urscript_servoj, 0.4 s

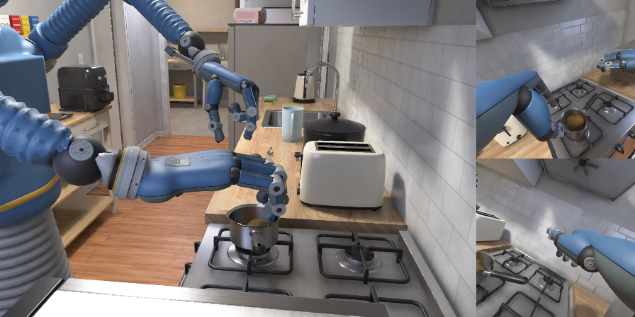R joints 116 53 34 74 -110 12 49, 927 -513 212, 51 22 -83, 82 15 55, 0, tips 107 152 127, 41 129 168, 9 135 178, -24 126 169. L joints 131 -7 24 77 9 -6 -3, 852 -125 287, 8 -37 -93, -95 24 -17, 35, tips 26 -33 198, 26 -117 200, 11 -70 119, -19 -64 107. Torso joints 368. Camera 998 -1196 563, -12 94 -31, 99 12 0
servoj([2.0165, 0.9202, 0.5912, 1.2970, -1.9155, 0.2144, 0.8587]) # right
rq_move(255) # right
set_thumb([0.107, 0.152, 0.127]) # right
set_index([0.041, 0.129, 0.168]) # right
set_middle([0.009, 0.135, 0.178]) # right
set_ring([-0.024, 0.126, 0.169]) # right
servoj([2.2865, -0.1278, 0.4270, 1.3370, 0.1621, -0.1084, -0.0447]) # left
rq_move(197) # left
set_thumb([0.026, -0.033, 0.198]) # left
set_index([0.026, -0.117, 0.200]) # left
set_middle([0.011, -0.070, 0.119]) # left
set_ring([-0.019, -0.064, 0.107]) # left
set_torso([0.368])

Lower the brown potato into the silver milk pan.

servoj([2.0164, 0.9203, 0.5902, 1.2963, -1.9158, 0.2153, 0.8593]) # right
set_middle([0.009, 0.136, 0.178]) # right
servoj([2.2872, -0.1231, 0.4280, 1.3399, 0.1602, -0.1086, -0.0472]) # left
rq_move(198) # left
set_thumb([0.027, -0.033, 0.198]) # left
set_index([0.027, -0.117, 0.200]) # left
set_middle([0.011, -0.070, 0.120]) # left
